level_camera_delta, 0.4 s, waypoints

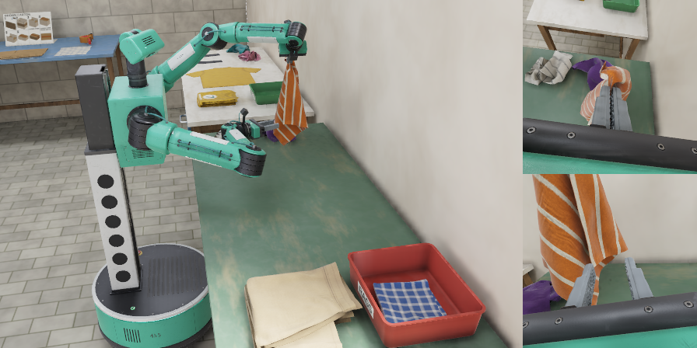R 31 788 2059, 90 -1 45, 45 -1 -90, 39. L 106 526 2134, -9 67 74, 99 0 11, 2. Base. Camera 968, -1 45 89, 100 3 0

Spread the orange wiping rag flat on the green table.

R498502527498509504500 L500500501500500500498 B500500500
